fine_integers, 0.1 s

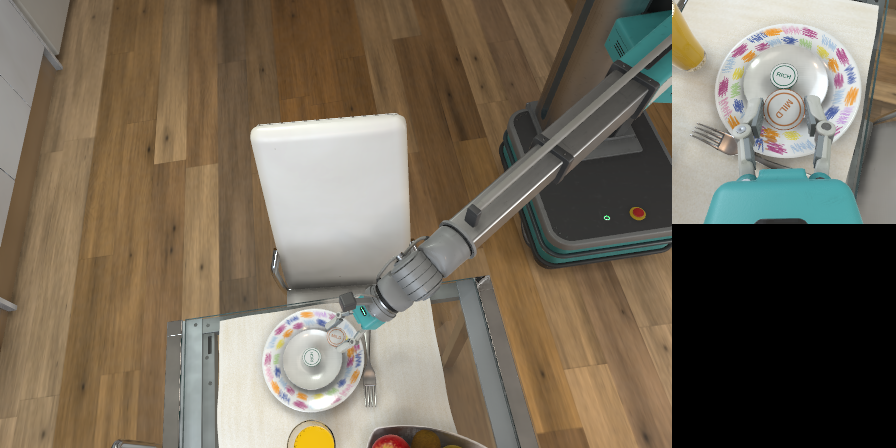R 619 -922 81, 28 -79 -54, -95 -32 -2, 35. Camera 882 -871 1006, -47 -2 -88, 12 99 -9
61882,-92159,8101,19138,-13799,10619,3532

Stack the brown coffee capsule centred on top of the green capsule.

62049,-92521,8088,19127,-13799,10621,3357
